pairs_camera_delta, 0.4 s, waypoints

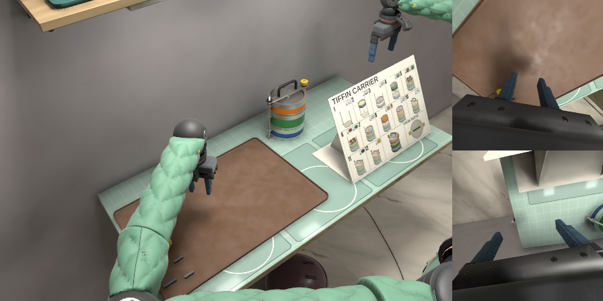R 580 -365 1391, 8 74 67, -78 46 -42, 110. L -77 113 1105, 8 74 67, 97 11 -23, 42. Base. Camera 946, -8 -74 -67

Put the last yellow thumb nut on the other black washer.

R: position x=-1 y=+0 z=-1 | L: position x=-89 y=+120 z=-42 rotation rx=-2.0 ry=-20.1 rz=-17.9 | base forward=+0 left=+0 turn_left=+0.0
